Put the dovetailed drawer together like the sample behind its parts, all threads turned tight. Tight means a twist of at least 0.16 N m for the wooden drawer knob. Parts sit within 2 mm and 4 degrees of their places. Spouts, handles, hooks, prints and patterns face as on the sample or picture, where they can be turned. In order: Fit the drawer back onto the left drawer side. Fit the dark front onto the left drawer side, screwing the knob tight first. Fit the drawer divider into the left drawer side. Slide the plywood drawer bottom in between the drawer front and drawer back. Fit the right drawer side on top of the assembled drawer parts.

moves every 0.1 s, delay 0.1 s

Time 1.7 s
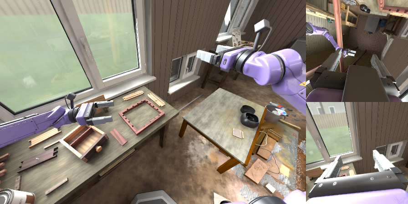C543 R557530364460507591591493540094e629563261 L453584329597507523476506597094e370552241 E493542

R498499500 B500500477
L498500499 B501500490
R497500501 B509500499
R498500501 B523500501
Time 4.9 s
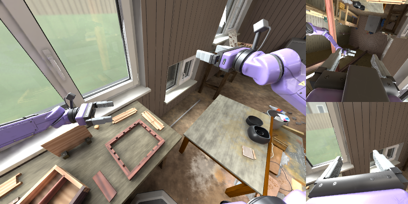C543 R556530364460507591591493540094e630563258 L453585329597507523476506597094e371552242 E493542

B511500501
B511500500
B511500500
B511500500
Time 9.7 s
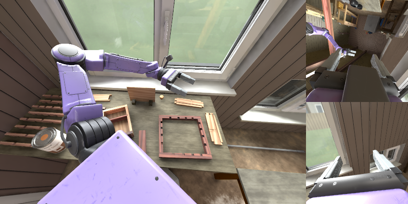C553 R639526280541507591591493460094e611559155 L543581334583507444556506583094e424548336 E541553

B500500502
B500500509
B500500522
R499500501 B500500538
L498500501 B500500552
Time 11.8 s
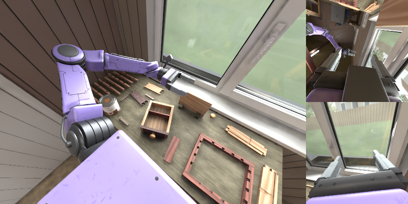C553 R639526280541507591591493460094e611559155 L543581334583507444556506583094e424548336 E541553

L500500500
hold
hold
E494500
E472500
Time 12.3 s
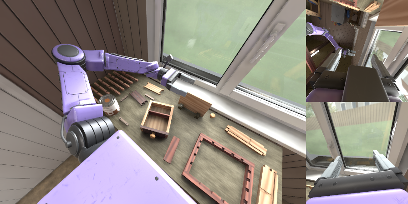C553 R639526280541507591591493460094e611559155 L543581334583507444556506583094e424548336 E541553

E439500
E405500
E384500
E383500
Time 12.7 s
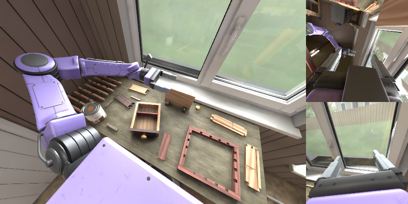C553 R623526312518507598598493483094e625559184 L517581341594507465534506594094e401548315 E527553

E402500
E436500
hold
hold
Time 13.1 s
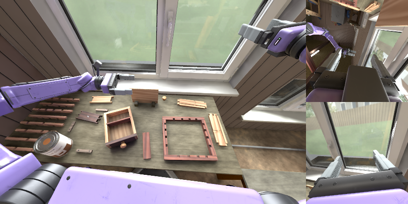C553 R583526352479507598597493521094e634559235 L474581339600507503496506600094e377548271 E505553

hold
hold
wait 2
L494504502500500502479
L487509504500500504500
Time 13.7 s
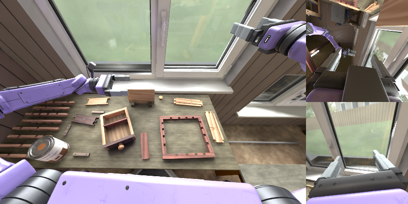C553 R580526355477507597597493524094e633559238 L471581339600507506494506600094e376548268 E503553

L475518507500500508500
L464526511500500512500
L453534514500501516500
L445539516500501518500
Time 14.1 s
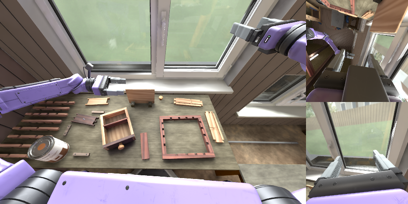C553 R580526355477507597597493524094e633559238 L463587341599516506493506600073e375548267 E503553

L441542517500501520500
L439543518500501520500
L438543518500500521500
L438544518501501521500
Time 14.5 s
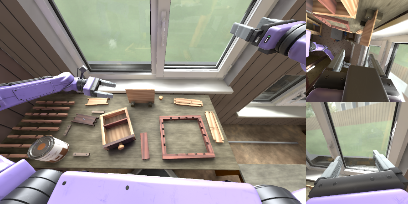C553 R580526355477507597597493524094e633559238 L442602347592539505493504600073e377546269 E503553

L438544518501501521500
L438543518501501521500
L438543518500500521500
L438542518500500520500
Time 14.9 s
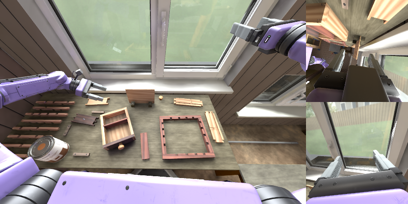C553 R580526355477507597597493524094e633559238 L424614352583556504493502600073e380546274 E503553

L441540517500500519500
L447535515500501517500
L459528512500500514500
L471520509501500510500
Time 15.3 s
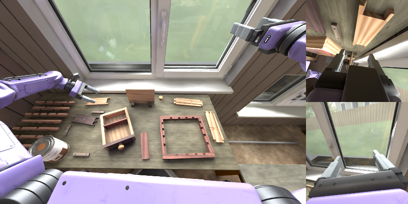C553 R580526355477507597597493524094e633559238 L405626357570572504494501600073e384549281 E503553

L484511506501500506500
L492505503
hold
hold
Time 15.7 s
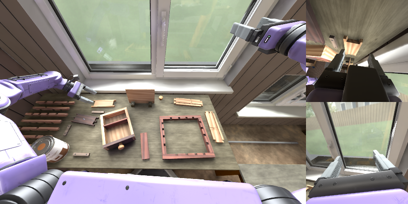C553 R580526355477507597597493524094e633559238 L399630359565576504494500600073e386551285 E503553

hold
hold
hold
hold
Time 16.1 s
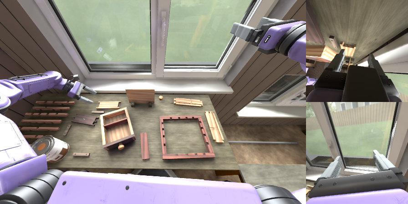C553 R580526355477507597597493524094e633559238 L399630359564576504494500600073e386551285 E503553

L507500498
L515501495500501500500
L527503490500502500500e497490492
L536506487e498488492
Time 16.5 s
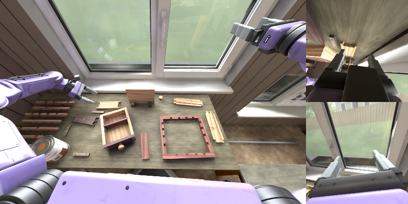C553 R580526355477507597597493524094e633559238 L402631358564576504494500600073e386550284 E503553

L539511487500502500500e499491495
L536516489500502500500e502495500
L527520493e503502504
L517521497e503506506
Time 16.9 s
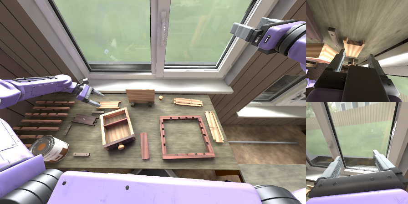C553 R580526355477507597597493524094e633559238 L414634354564577502496500600073e385547283 E503553

L509517499e502507505
L504513499
hold
L502513499500500501460
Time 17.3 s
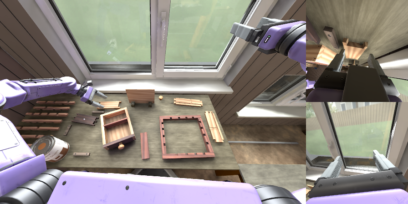C553 R580526355477507597597493524094e633559239 L416637355564576502497500600073e386548285 E503553

L502513499501500501460
L501512501502499501460
L499514501501500500460
L499513499501500500460
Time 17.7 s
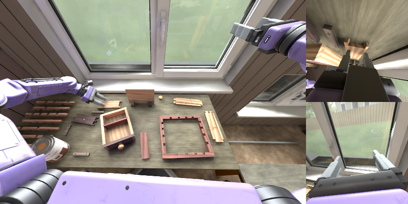C553 R580526355477507597597493524094e633559239 L417637355564577502497500600014e386548285 E503553

hold
hold
hold
L499510499
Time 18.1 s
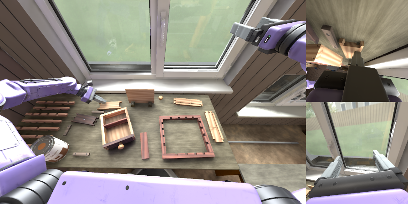C553 R580526355477507597597493524094e633559239 L417637355565576503497499600000e386548285 E503553

L499506498
L502499497499499501500
L506492494499498501540
L510486492499498501540
L513480492500497500540
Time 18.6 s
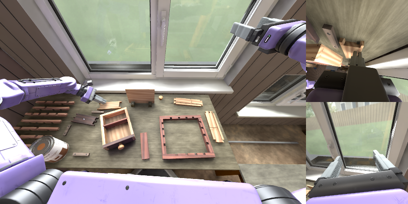C553 R580526355477507597597493524094e634559238 L418636353564577503496500600034e386545282 E503553

L513483492500497500533
L511489493
L508495495
hold
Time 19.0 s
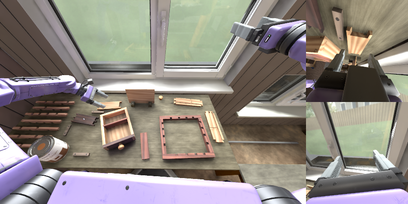C553 R580526355477507597597493524094e633559238 L422631351564577505493500600073e385542279 E503553

hold
hold
hold
L502503500500499500500
L504507500
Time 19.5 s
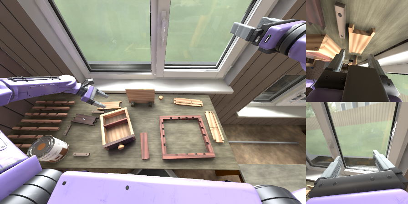C553 R580526355477507597597493524094e633559238 L423630350564577505493500600073e385541278 E503553

L506514500
L507518500
L507520500
L506519500
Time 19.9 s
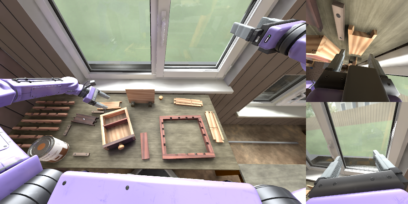C553 R580526355477507597597493524094e633559238 L425635350564577505492500600073e386543281 E503553

L505515500
L503510500
hold
hold
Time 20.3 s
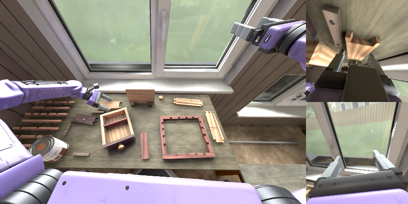C553 R580526355477507597597493524094e633559238 L426639350564577505492500600073e386544282 E503553

L500501500
L500501500500500500460
L500501500500500500460
L500500500500500500460
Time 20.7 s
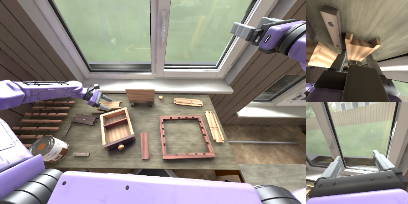C553 R580526355477507597597493524094e633559238 L427640350564577505492500600056e386545282 E503553

L500500500500500500490
L500500499500500500490
L500500499500500500490
hold
L500500500
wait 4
R494503499499498499481 L500496500
R487507498498495498500 L501490500
R474514497496491496500 L504480499
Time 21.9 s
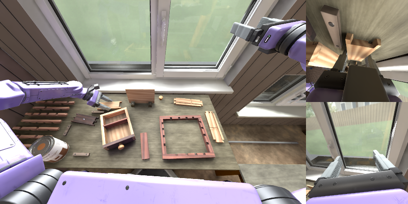C553 R579526355477507597597493524089e633559238 L427640350564577505492500600056e386545282 E503553

R464521496494487495500 L510472497500501499500e499485489
R453527494493483493500 L519462494e500480486
R445531493492480491500 L528456492500502498500
R441533492491479490500 L537451489500503498500
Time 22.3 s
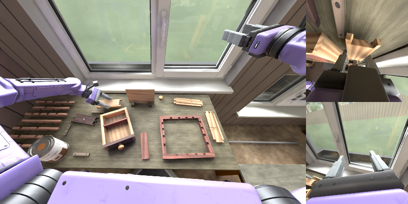C553 R569532354466514593593489536075e633557240 L429632350564576505492500600056e386540279 E503553

R440534491491479490500 L543450487500503497500
R440534491490478491500 L546450486500503497500
R441534491490478491500 L547450486500503496500
R441534491490478491500 L547450486500504496500
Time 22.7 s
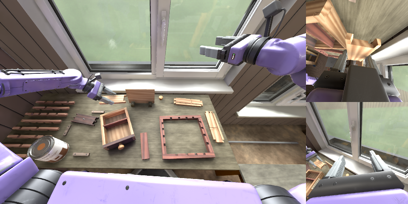C553 R550542351447528581580484558075e631551245 L442616346566575504495500600056e389531274 E503553

R441534490491478490500 L547450486500504496500
R441534490491478491500 L544454487e510482490
R442533489491478491500 L539459489500503497500e509485492
R442534489490478491500 L530468491e507489495
